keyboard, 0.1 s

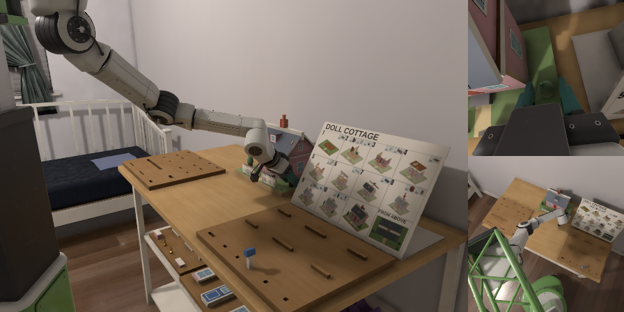R 194 468 1219, 58 73 35, 52 0 -86, 44. Base. Camera 1314, -1 29 96, 100 3 0

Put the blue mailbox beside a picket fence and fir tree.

> a3 r4 s2
